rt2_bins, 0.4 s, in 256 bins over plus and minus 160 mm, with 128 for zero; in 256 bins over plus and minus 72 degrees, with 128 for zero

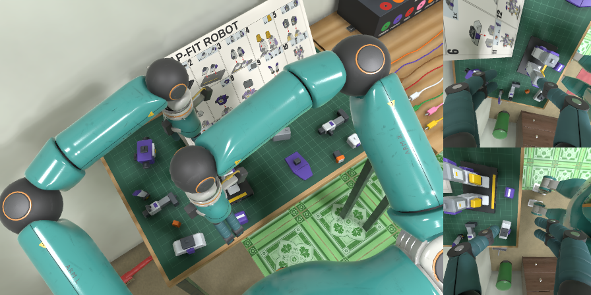R 316 70 158, -3 -3 -100, -95 -31 4, 59, tips 0 -39 145, 12 37 146, -12 37 147. L 496 68 175, 2 1 -100, -91 -40 -2, 67, tips 0 42 145, 12 -41 147, -12 -41 147. Base. Camera 64 62 898, 48 -6 -88, -34 -93 -12

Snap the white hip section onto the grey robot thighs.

0 142 186 82 129 128 100 136 128 128 128 128 128 128 128 128 128 178 182 117 127 129 174 119 128 128 128 128 128 128 128 128 128 128 128 128
